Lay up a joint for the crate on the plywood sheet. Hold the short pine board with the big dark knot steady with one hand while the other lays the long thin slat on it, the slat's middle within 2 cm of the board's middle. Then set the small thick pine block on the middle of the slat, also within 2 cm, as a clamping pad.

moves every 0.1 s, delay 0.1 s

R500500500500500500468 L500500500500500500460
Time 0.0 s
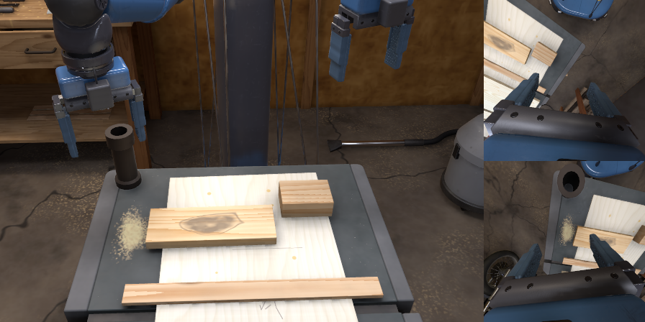C538 R444608400500600500591500541094e462566476 L545584418500600500591500541094e558550493

R505500497500497500500 L496502498499501500460
R512500491499491499500 L489505496496503499460
R519500484499486498500 L482509493494505499500
R525500479499483497500 L477513490493506498500
R528500477498482497500 L474515488493506498500
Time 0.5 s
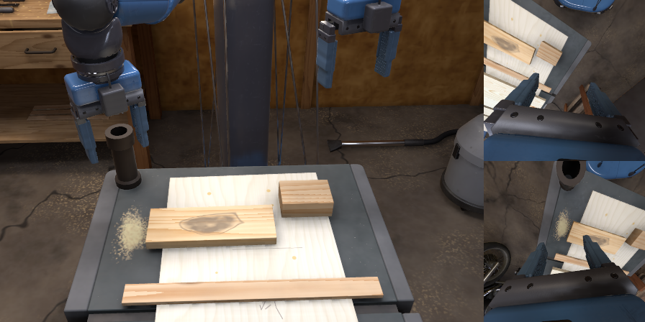C538 R449608396501600500585499552070e463565474 L541587416501600495593501537094e556551494

R530501476498482498500 L472515488492506499460
R531501475498482498500 L472515488492506499460
R531500475498482497500 L472515489492507498463
R531500476498482497500 L472514488492507498500
R531500476498482497500 L472514488492506499500
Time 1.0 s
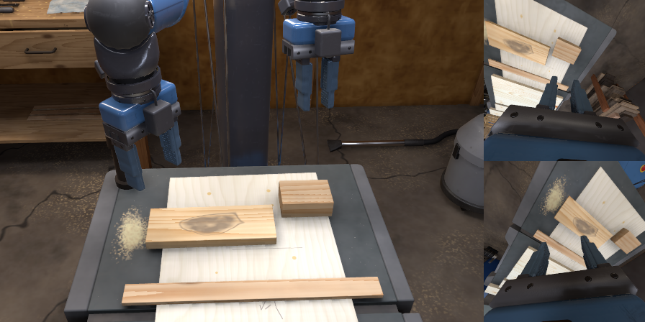C538 R467608382507600498560497580062e466561463 L525596408504598480597501524021e549550495

R530500475498481497500 L472515488492506499500
R530500475498481497500 L471515488492506498500
R531500476498482498500 L473514489492506498500
R531500476498482498500 L476512490492507499500
R529500478498482497500 L481509492493506499500
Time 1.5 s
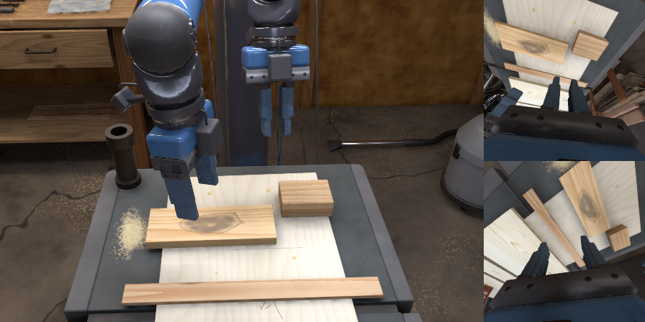C538 R483609370512599499531497595062e472553451 L511604402504594467599501513020e542548494

R526500480498482497500 L487506494494505499500
R520500484498483498500 L492503497496504499500
R515499488498486498500 L497501499498502500500
R509499494499491498500
R503499498
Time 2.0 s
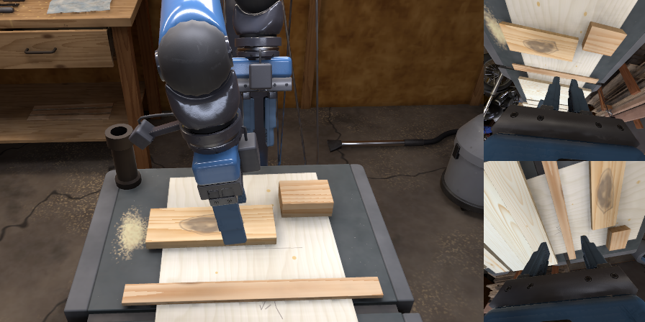C538 R496609360517599501498500600062e477542439 L504607399502591458600500505020e539547495

hold
hold
hold
R500502500 L500502501
R500508500e500508500 L500507501e500508500
R500515500e500518501 L500515500e500517500
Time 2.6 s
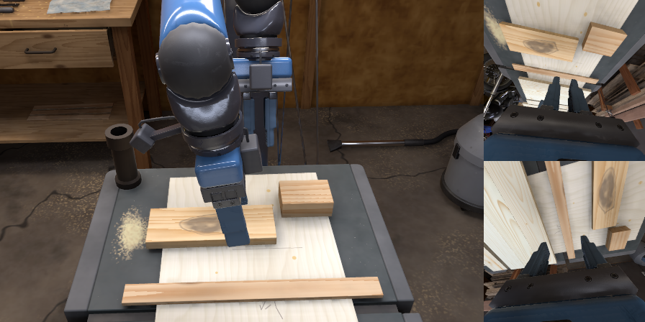C538 R497610359518598501496500600062e477540438 L504608399502591458600500505020e539547495

R500521501e500523501 L500522500e500522500
R500525500e500521500 L500525499e500521500
R500527500e500520499 L500526500e500520500
R500522500e500520500 L500522500e500520500
R500518500e500521500 L500519501e500520500
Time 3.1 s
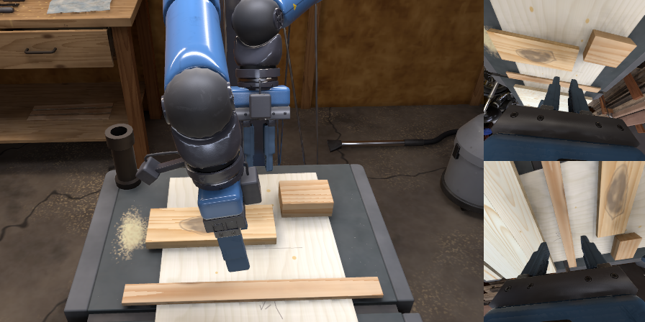C538 R497623359518598501496500600062e477551437 L504621399502591458600500505020e539558495

R500519500e500521500 L500518501e500520500
R500521500e500521500 L500520501e500521500
R500520500e500521500 L500521500e500521500
R500519500e500522501 L500519500e500521500
R500514500e500523502 L500513500e500521501
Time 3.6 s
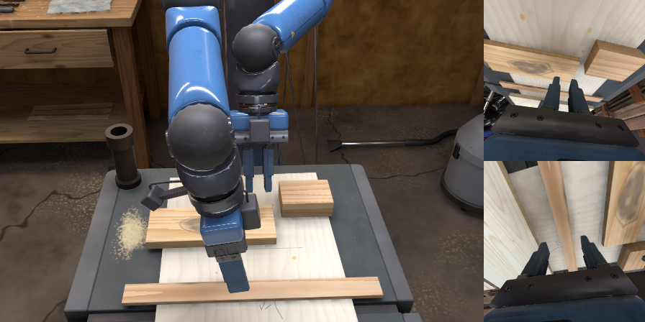C538 R497634359518598501496500600062e477562437 L504632399502591458600500505020e539569495

R500506501e500514502 L500506500e500513501
hold
R500499500
hold
hold
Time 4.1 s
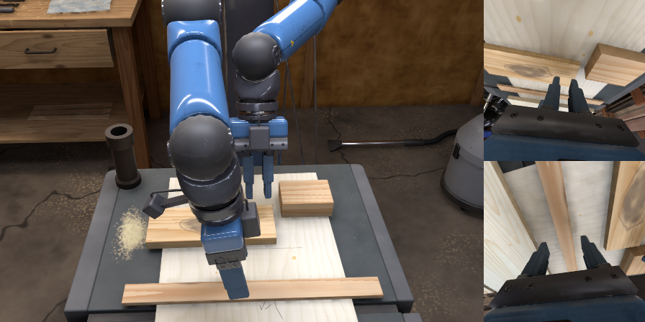C538 R497637359518598501496500600062e477568438 L504634399502591458600500505020e539575495

R500511501 L500509500
R501521501 L501518501
R501521501500499500500 L501518501
R501516500499499500460 L500513500
R500510500499500500460 L500509500
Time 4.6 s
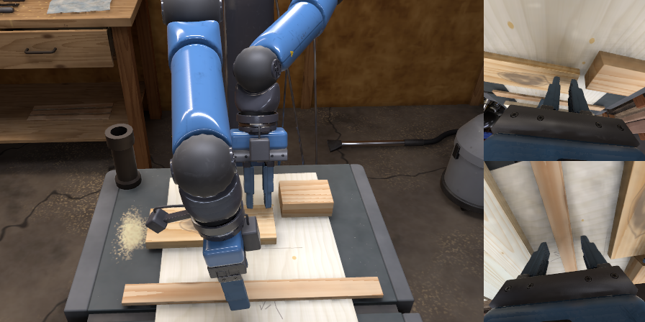C538 R497644360518598501496500600062e477566436 L504641399502591458600500505020e539574495

R500505501500500500460 L500507501
L500505501
hold
R500501499500500500460
R500501499500500500466
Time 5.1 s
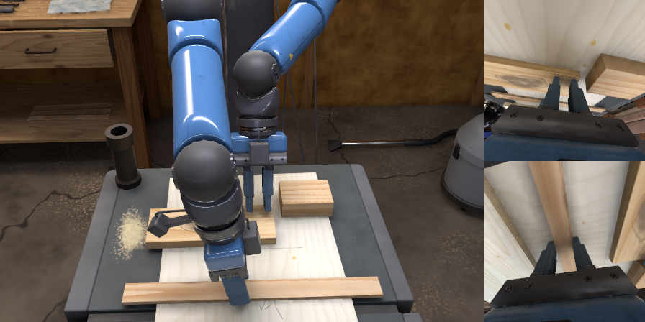C538 R497646360518598501496500600034e477565435 L504642399502590457600500505020e539573494

hold
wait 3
R499502499
hold
hold
R499494500
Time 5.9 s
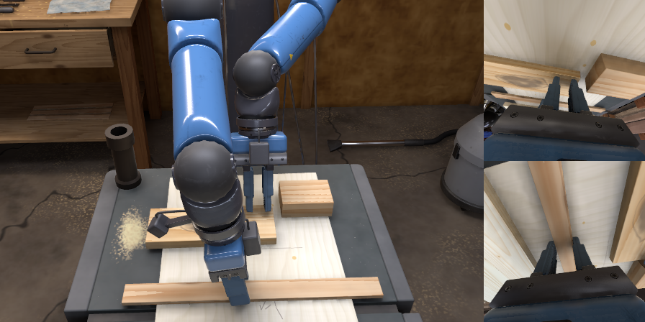C538 R497646360518598500496500600033e477565435 L504642399502590457600500505020e539573494

R497486503
R493480512500501500500
R488479522500503500500
R483484531500503500500
R481491537501503500500
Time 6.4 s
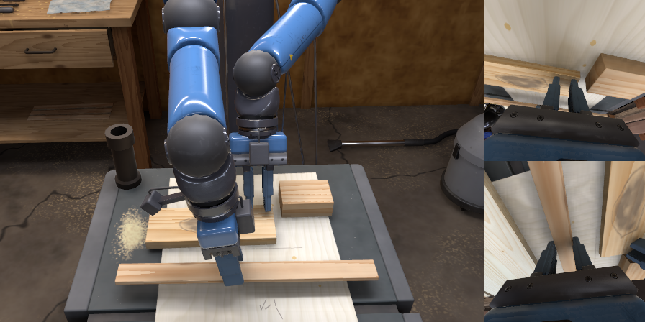C538 R494638365517598499498501600033e475575445 L504642399502590457600500505020e539573494

R479498540501504500500
R479501539501504500500
R481503535501504500500
R484505529501504500500
R489507520500503500500
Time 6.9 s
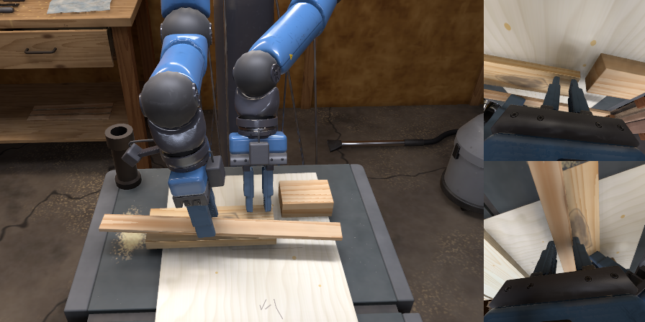C538 R483636386517598499505501600033e470589465 L504642399502590457600500505020e539573494

R494508512500502500500
R497505505
R499502501
hold
hold
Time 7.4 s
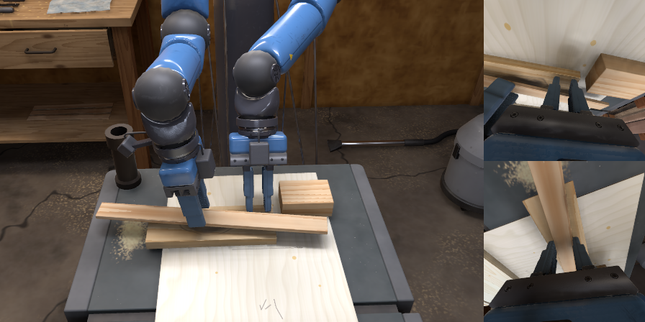C538 R480639392517599498508501600033e469592472 L504642399502590457600500505020e539574494

R500504499
R499507500
R499507500
R500505499
R500504499
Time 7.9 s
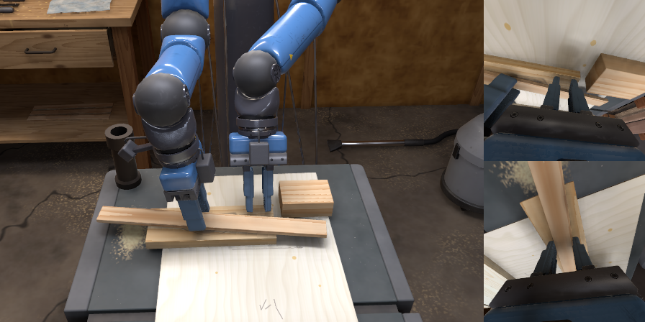C538 R479641392517598498508501600033e469592473 L504642399502590457600500505020e539574494

R500503499500500500516
hold
hold
hold
hold
